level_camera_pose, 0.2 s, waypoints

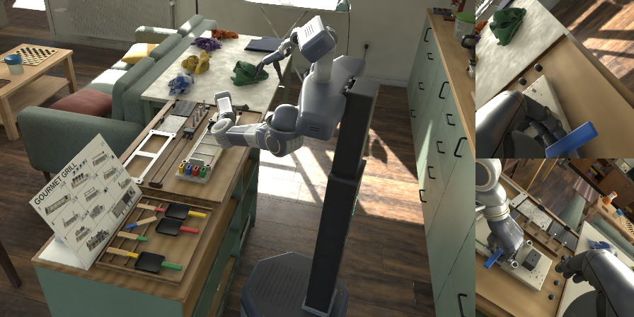R 171 853 1873, 1 100 0, -97 1 25, 96, tips 15 -12 123, 21 106 124, 4 106 125, -13 107 122, -28 104 102. L -6 1089 1811, -4 100 1, -25 0 -97, 12, tips 15 -33 124, 24 -59 126, 6 -60 125, -10 -43 56, -22 -42 51. Base. Camera 1154, 2 58 82, 100 -3 0
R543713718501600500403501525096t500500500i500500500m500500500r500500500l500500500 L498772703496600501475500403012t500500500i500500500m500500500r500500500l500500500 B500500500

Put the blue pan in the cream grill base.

L498772702496600501475500403000t504471487i497517493m499513493r500501500l501500500
